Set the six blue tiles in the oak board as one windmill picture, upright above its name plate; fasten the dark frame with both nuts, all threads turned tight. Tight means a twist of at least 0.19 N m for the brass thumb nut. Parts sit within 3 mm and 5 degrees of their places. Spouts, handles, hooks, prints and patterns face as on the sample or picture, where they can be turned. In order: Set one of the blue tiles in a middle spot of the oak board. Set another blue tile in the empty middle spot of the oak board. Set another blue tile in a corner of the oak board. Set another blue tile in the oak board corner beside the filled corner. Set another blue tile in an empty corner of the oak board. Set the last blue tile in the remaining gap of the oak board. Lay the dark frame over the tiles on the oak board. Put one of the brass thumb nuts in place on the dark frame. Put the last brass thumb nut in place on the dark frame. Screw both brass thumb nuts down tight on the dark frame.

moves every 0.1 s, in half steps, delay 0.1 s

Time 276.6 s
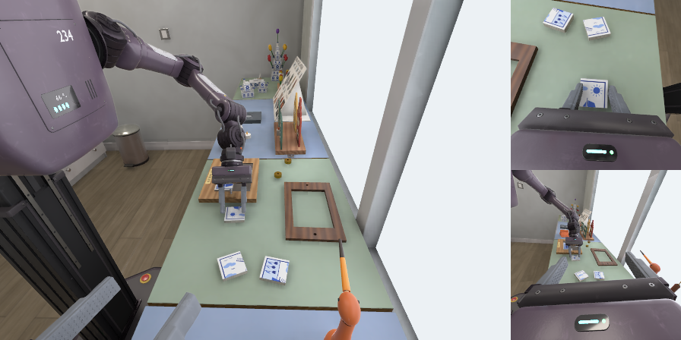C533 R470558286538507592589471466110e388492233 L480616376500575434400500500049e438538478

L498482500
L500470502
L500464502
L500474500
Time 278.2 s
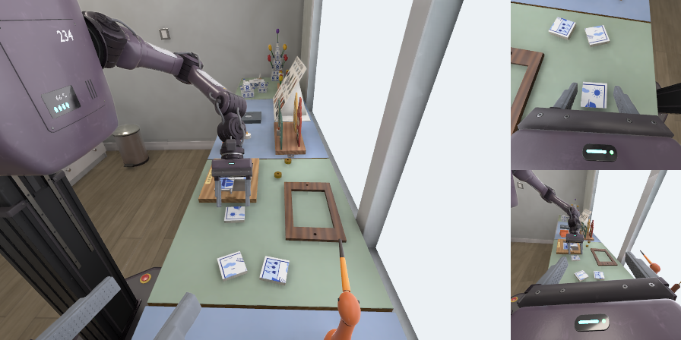C533 R470558286538507592589471466110e388492233 L481610376500575434400500500069e438536479

L498526500
L498522502
L498514502500500500481
L498506500
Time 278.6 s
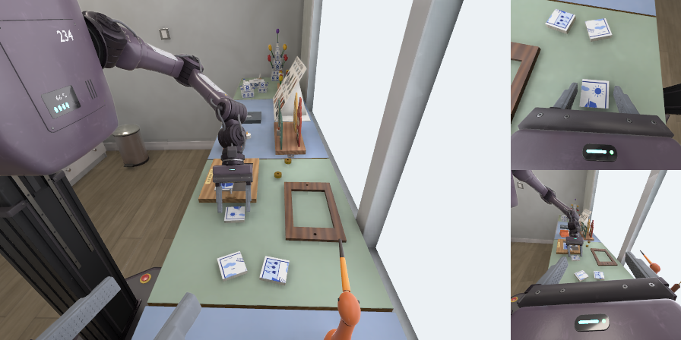C533 R470558286538507592589472466110e388492233 L481616376500576434400500499069e438538478

L500504500
hold
L498498502
hold
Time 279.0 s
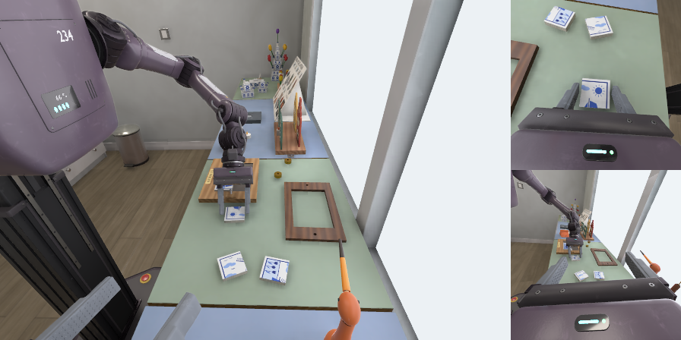C533 R470558286538507592589471466110e388492233 L481617375500576435400500499056e438539478

hold
L498498500500500500493
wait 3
L498490502
L498480502
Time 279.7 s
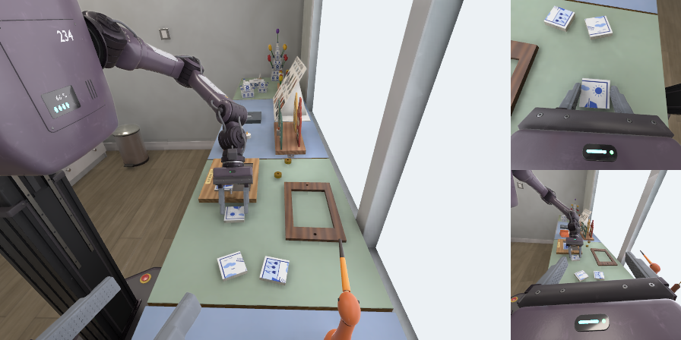C533 R470558286538507592589471466110e388492233 L481617375500576435400500499056e438539478

L498464502500498498500
L499452504500496500500
L500452510500486500500
L503460516500476500500
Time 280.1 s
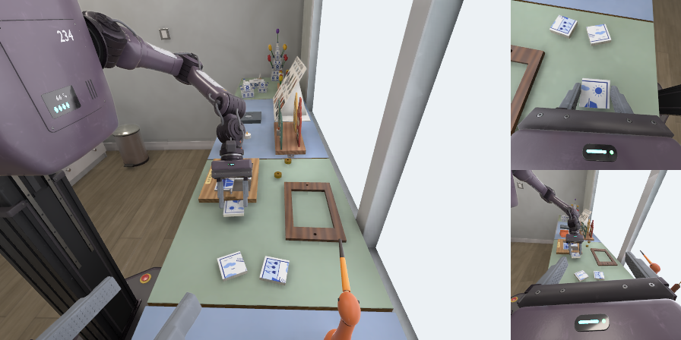C533 R470558286538507592589471466110e388492233 L481610376501576435400500498056e437536479

L502476522500470500500
L503488526498466500500
L503496528498464500500
L504498530500464500500
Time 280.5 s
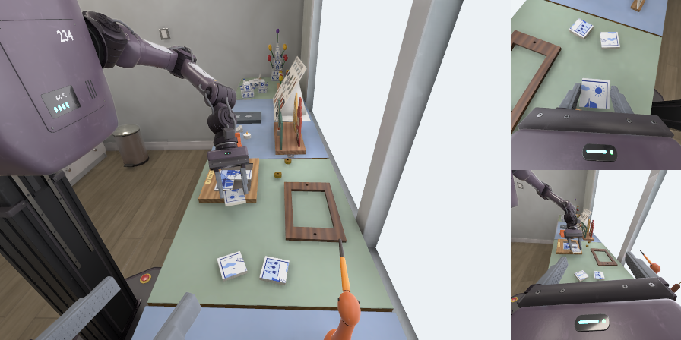C533 R470558286538507592589471466110e388492233 L482604380516576437403500476056e431531485

L504498530500464498500
L503498528500464498500
L503498528500464500500
L504498530500464500500
